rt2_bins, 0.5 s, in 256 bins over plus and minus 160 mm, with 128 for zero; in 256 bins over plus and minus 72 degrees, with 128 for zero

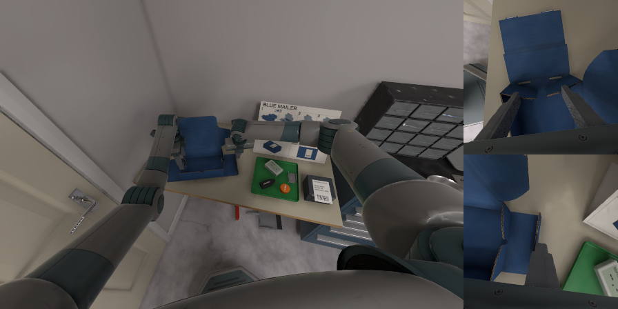R 696 -173 81, 25 -5 -97, -9 -100 3, 0. L 725 126 81, 1 0 -100, 99 -10 1, 82. Base. Head -12 50. Camera 128 -18 794, 63 -13 -77, -21 -98 0

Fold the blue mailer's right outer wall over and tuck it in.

0 124 75 136 128 128 128 255 128 128 128 128 128 128 91 128 128 128 128 128
